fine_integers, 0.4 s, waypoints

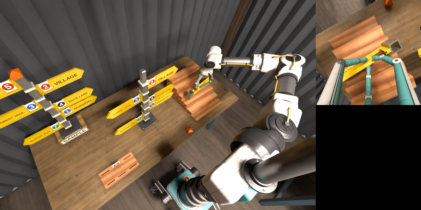R 510 -445 175, 1 7 -100, 83 55 4, 14, tips 0 -9 199, 16 10 199, -11 7 199. Base. Camera 102 274 1104, 41 -34 -84, -60 -80 3
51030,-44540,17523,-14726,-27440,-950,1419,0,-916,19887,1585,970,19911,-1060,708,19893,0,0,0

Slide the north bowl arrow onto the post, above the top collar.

51984,-41033,28565,-8453,-30149,-716,0,0,881,19187,-664,-328,18960,1092,-793,18842,-3,54,0
